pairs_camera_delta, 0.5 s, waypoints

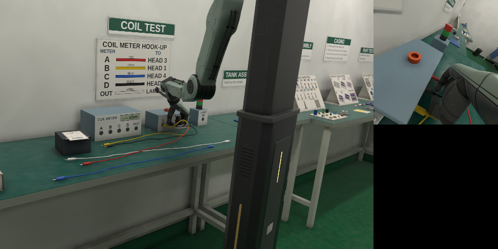R -68 11 1858, -26 92 29, 73 -1 68, 4, tips 23 40 129, 24 73 130, 8 52 85, -13 49 78. Base. Camera 510, 8 -97 -25

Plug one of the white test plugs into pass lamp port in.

position x=+43 y=-36 z=-14 rotation rx=-0.5 ry=+13.1 rz=+2.2 grip=+6 thumb thumb_x=+0 thumb_y=-4 thumb_z=+0 index index_x=-1 index_y=+3 index_z=+0 middle middle_x=-1 middle_y=+0 middle_z=+5 ring ring_x=+0 ring_y=+0 ring_z=+1 | base forward=+0 left=+0 turn_left=+0.0
